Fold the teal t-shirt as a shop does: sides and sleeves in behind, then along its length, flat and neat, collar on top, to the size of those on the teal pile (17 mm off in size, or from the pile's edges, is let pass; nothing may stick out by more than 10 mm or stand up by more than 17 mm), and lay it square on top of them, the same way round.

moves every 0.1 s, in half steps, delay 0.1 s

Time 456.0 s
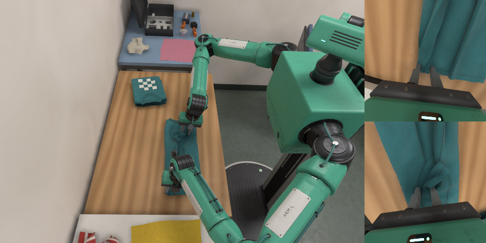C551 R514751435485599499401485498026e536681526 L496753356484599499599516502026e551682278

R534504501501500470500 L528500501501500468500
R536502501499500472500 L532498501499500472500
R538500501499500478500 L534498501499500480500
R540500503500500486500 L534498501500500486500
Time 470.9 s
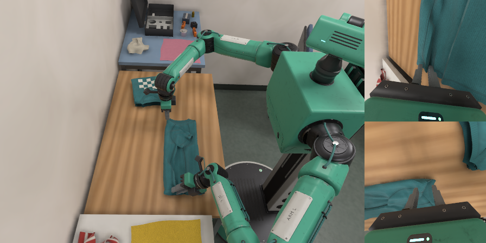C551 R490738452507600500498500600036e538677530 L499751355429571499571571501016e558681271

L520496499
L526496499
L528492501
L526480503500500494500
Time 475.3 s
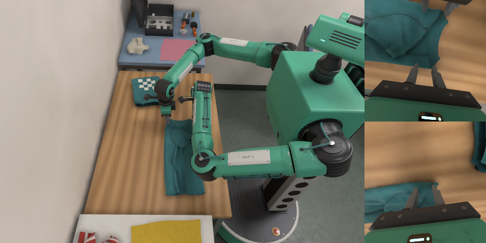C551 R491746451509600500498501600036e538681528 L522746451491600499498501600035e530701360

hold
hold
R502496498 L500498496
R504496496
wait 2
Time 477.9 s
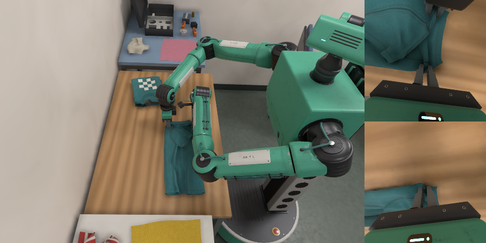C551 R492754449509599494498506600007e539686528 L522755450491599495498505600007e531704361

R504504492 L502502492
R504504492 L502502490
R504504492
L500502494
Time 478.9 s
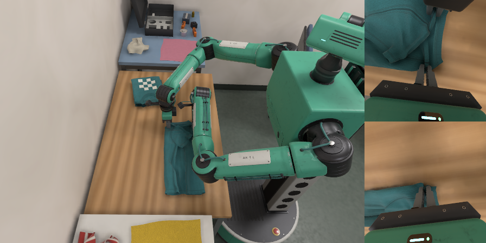C551 R492754448508599494498506600007e538686527 L522755449491599494498506600007e531704360

R503480520512500500500 L507478520512500500500
R503474528514500500500 L509474530514500502500
R503474536514500502500e496474506 L511476536514500502500
R503480540514500502500 L509480540514500500500
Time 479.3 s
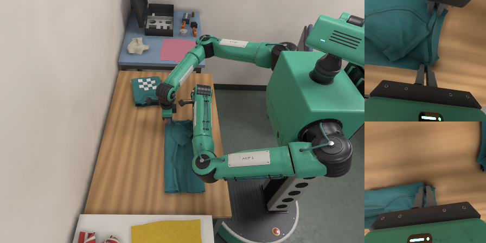C551 R492751452509600501498499600006e538683528 L523752453491600501498499600006e531704360

R503486542514500500500 L507486542512500500500
R504490544512500500500 L508490546512500502500e505498524
R504492544510500500500 L508492546512500502500e505498526
R504494544510500500500 L505494542510500500500e505500524
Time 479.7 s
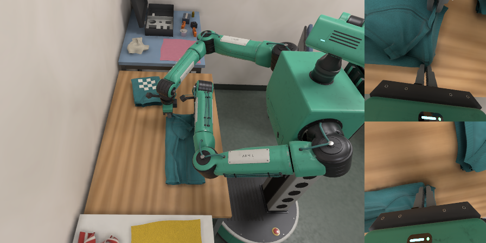C551 R492748462508599511498489599006e539679531 L524749463491599511498489599006e532704365

R503496536510500500500 L507496534508500500500
R503496524508500502500 L505496526506500500500
R502496512
L502498504502500500500
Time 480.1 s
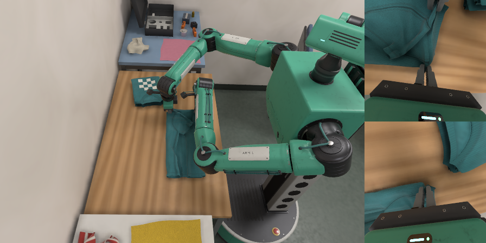C551 R493748469508598517498483599006e541677534 L525748470491598516498484599006e533704369

hold
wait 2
R502488494498500500500 L502488492
R502476488496500500500 L502476486496500502500
R503464482494500500500 L503464480494500502500
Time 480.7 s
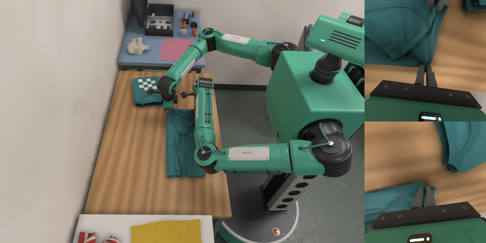C551 R493747469508598517498483599006e541677535 L525748470491598516498483599006e533704369

R503456476492500500500 L505458478492500500500
R503452470492500500500 L503454470492500500500
R503452464492500500500 L503452464492500500500
R503452460494500500500 L503454460494498500500
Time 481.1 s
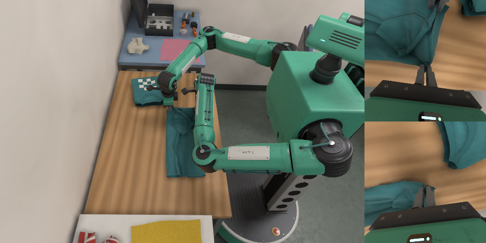C551 R493739465508599512498489599006e541675535 L525740466491599512498488599006e531700368

R504454456 L502456456496498500500
R504456452498498500500 L504458454496500498500e487480468
R504460450496498500500 L504460452e481464465
R504460452 L504462452498500500500e477452459
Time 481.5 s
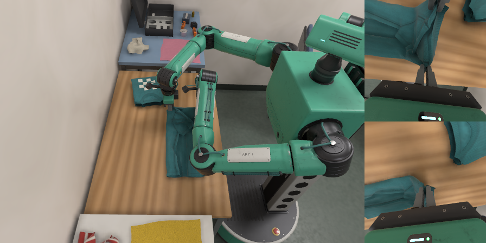C551 R493730456508599509497492600006e537672531 L525731457491599508497491600006e528697363

R504462452 L504462452e480458457
R504458450502500500500 L504460452e480450451
R504456452504500500500 L504460450502498500500e484456449
R504458450506500500500 L504460450504498500500e490470446
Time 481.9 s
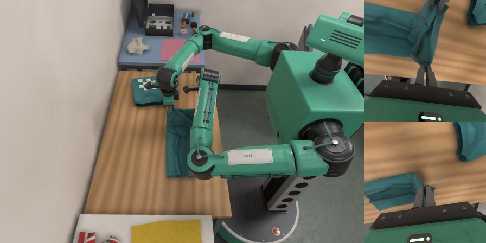C551 R494723447508599507497493600006e532669524 L526724449491599508497492600006e524687354

R504460450506498500500 L504462452506500498500e496486446
R504468448506498500500 L504468450506500500500
R504478448506500500500e474468447 L506478448506500500500
R504488446508500502500e474460441 L506490446508500500500
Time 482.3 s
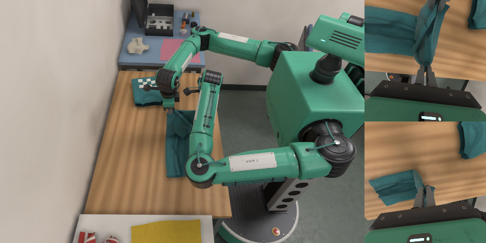C551 R494714436508599512496488599006e527665515 L526715437490599512497488599006e522682342

R504494444510500502500e474468435 L504498446510500500500
R506502440510500502500e476480429 L504502442510498500500
R504504440510500502500e480468429 L504504442510498500500
R504506444510498502500e481474427 L504506446510500500500
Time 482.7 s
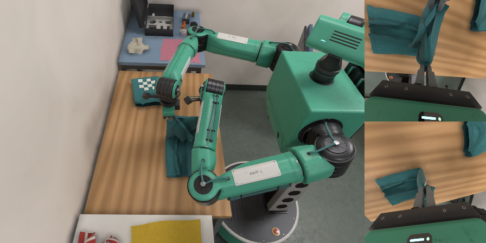C551 R495713425508598519496482598006e522658502 L527714426490598518496482598006e525685328

R506510448510498500500e486492432 L506512450510500500500
R506520454510500500500e488506434 L504520454510500500500
R505530458510500502500 L505530458510500500500
R503538460510500502500 L503538462510500500500e542540439
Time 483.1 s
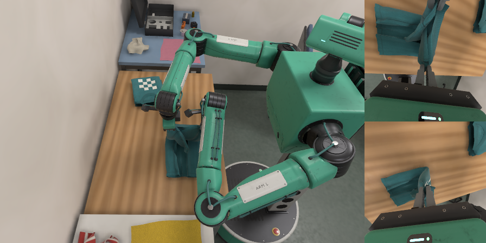C551 R495716414508596526496474597006e519655488 L527717415490596525496474597006e530689313

R503544462510500502500 L503544464510498500500e548550442
R505546462510498502500 L505544464510498500500e552548440
R505542462510498502500 L505542464510500502500e550530440
R505540462510500502500 L505540464512500502500e554524438
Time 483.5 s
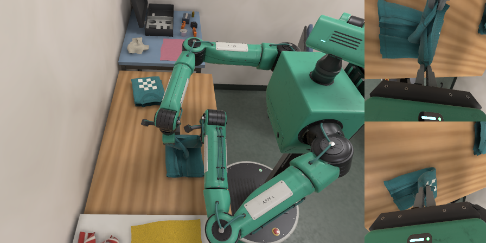C551 R495724406507594532496468595006e517659475 L527725408490594531495468595006e540698301

R505540464510500502500 L503540464512500500500
R503540464510500502500 L503538464512500500500
R503540464512500500500 L503540466512500502500
R503540464512500500500 L503540466512498502500
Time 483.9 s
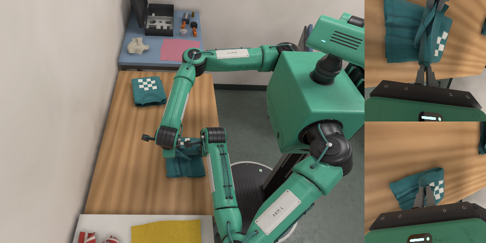C551 R496734397506591540496460591006e518664462 L528735399490591540496459591006e551702289

R505540466510498502500 L503540466512498500500
R505538468508498502500 L503538470510500500500
R503534472508500502500 L503536474508500500500
R503528478508500502500 L503528478506500500500
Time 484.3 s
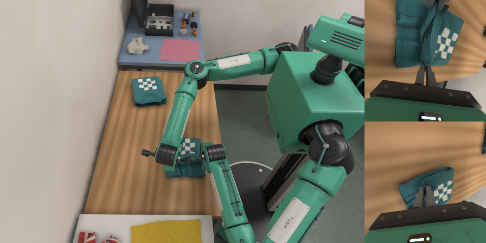C551 R496742389506588548495453588006e521669449 L528743391489587547495452588006e563705279

R503520484 L501520484506500500500
R504510492 L502510492
R502502500500500500500
hold
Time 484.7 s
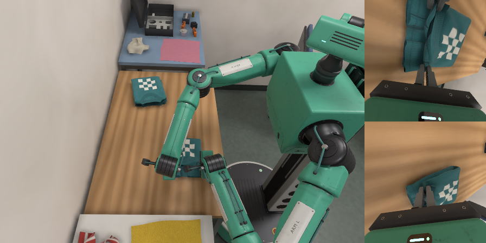C551 R497747385506586551495449586006e523673442 L528748387489585551495449586006e569705274

hold
hold
hold
R500498504 L502498504
R500500504 L502498506
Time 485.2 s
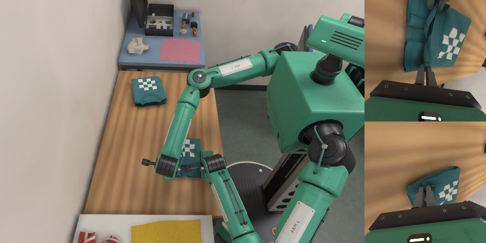C551 R497747385506586551495449586006e523673442 L528748387489586551495449586006e569705274

L502498506
hold
hold
R502500500 L502500500500500502495
R502500500500500500506 L502502498498500500506
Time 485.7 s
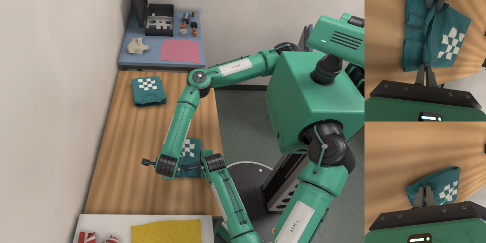C551 R496747385506586551495449586006e523673442 L528748388489586551495449586006e568705275

R502500498494500500500 L502502498494500500500
R502500498488500500511 L502500498488500500518
R502500500480500499500 L502500500480500501500
R502500502474500499505 L502500500474500499523
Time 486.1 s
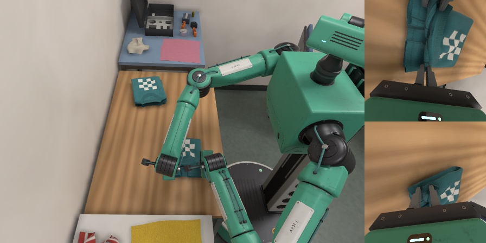C551 R496748385506588548495452588023e523673443 L528749387489587547495452588005e567705276

R502502500470500499500 L502502498468500497500
R502502496468500497500 L502504494466500499500
R502504490466500497500 L502506488466500499500
R502504486466500499500 L501504484466500499500e455486536
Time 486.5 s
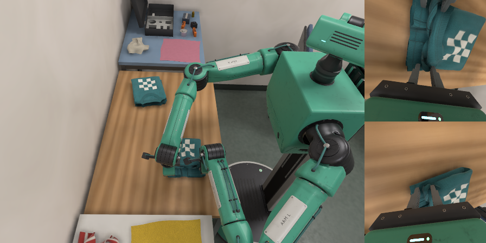C551 R496749384507595529495471596028e520674455 L529750386490595528495471596028e558705283

R501504482468500499500 L501504480466500499500
R503504478470500497500 L501504478468500499500
R503504476472500497500 L501504476472500499500
R503500474474500499500 L501500474476500499500
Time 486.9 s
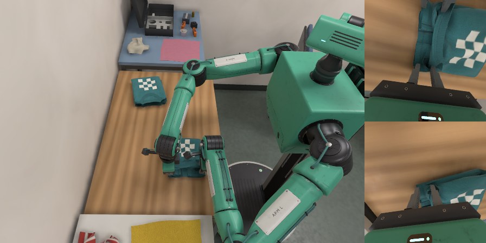C551 R496749381508599509494491599028e519677464 L529751383491599508495492600028e550703290

R503500474482500501500 L503500472482500499500
R503500472488500500500 L503500472488500498500
R503502470 L503502470494500500500
R503502470 L503502470
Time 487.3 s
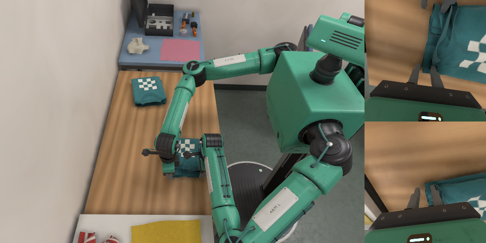C551 R497750375509599493494507600028e520680466 L529751377492599492494507600028e549701291

R503498470 L503500470
R503494474 L501494474
R503486478 L501486478
R501476484502500500503 L501476484504500500504
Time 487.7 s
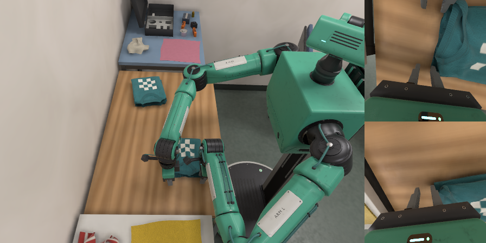C551 R497750368509599492494508599028e520681460 L529751370492599491495509599028e552699285

R502462492506500500500 L502464492506500500500
R502456500508500502500 L502458500508500500500
R500468504506500502500 L502470504
hold
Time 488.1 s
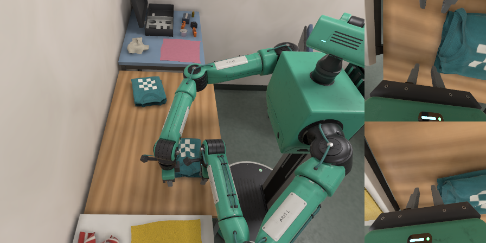C551 R497744365509600496494505600031e520677456 L529745367492600495495505600032e554696281

hold
R502498502 L502498502
hold
hold
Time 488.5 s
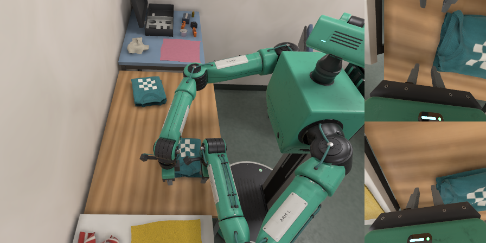C551 R497743366509600497494504600031e520676456 L529744368492600496495504600032e554696281

hold
R505494518 L503494518
R505488536502498500500 L503488538502498502500e475502527
R506482556504498500500 L504482560504496502500e463506543
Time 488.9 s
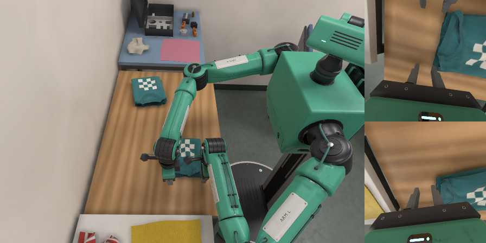C551 R497742366509600497494504600031e520675457 L529743368492600496494504600032e553696282

R508482570504496500497 L505482574504496500497e456510558
R507486582502498500497 L503488584504498500500
R503492590502498500500 L501492592
R499496596 L499496596
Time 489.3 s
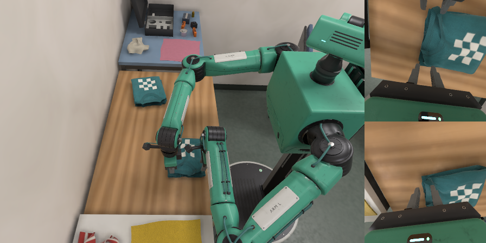C551 R498739378508600499492501600028e518673470 L529741381492600498492501600029e545698294

R495500596 L495498596e451502592
R491500596 L493500594e455496590
R491502594 L493500592e463496589
R493506586 L495506584e475506583
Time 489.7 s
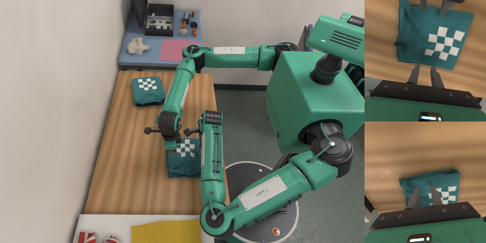C551 R497739397508600500492501600028e519672488 L528740400491600499492501600029e535699313

R495512574 L495512574e482508571
R498522556 L498520554
R497528538 L499526538
R501534520 L499534520
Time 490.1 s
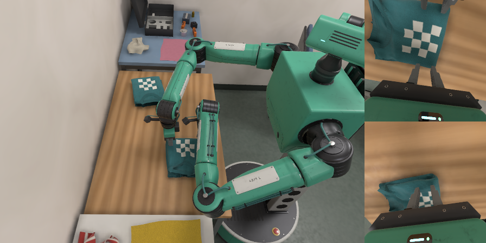C551 R496741414509600500492501600028e523673502 L527742417492600499492501600029e531701328

R502536508 L500536510
R502536502 L502534502
R500530502 L502530502
R502524502 L500524500
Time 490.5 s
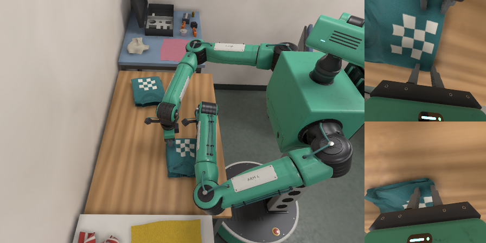C551 R495750418509600500492501600028e524676503 L527751421492600499492501600029e532705331

R502518500 L502518500500500500497
hold
R502506500 L502504500
hold
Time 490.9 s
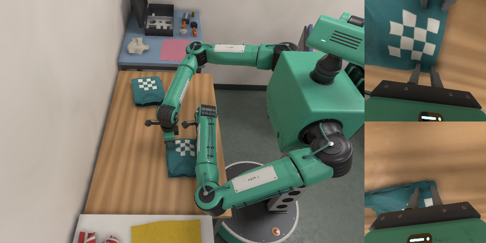C551 R495753418509600500492501600028e524678503 L527754422492600499492501600026e533706331

hold
hold
L502502498500500500503
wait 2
L500502498500500500497
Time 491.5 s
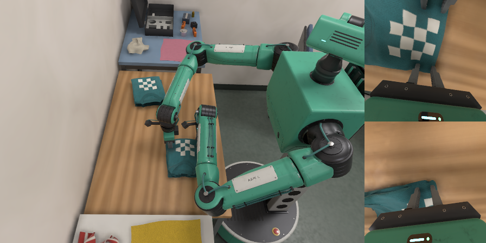C551 R495753418509600500492501600028e524678503 L527754422491600499492501600029e533706331

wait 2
L502502500
hold
R502504500
R502494500 L502490498500500500503
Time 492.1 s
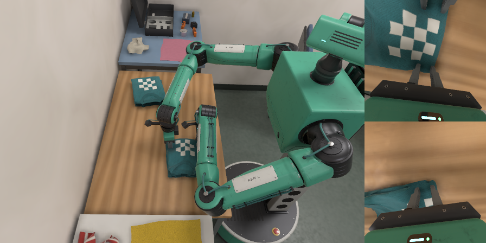C551 R495753418509600500492501600028e524678503 L527754422491600499492501600026e533706331

R502480500 L502476498
R502464498 L502462498
R504450496 L502452496500500500497
R505448484 L503450484e490472486
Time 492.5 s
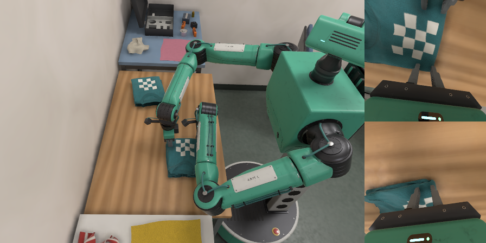C551 R495748418509600500492501600028e524676503 L527749421491600499492500600028e532705331

R505452466 L505454468
R506466450 L504468450
R506482442 L506482442
R506492440 L506492440
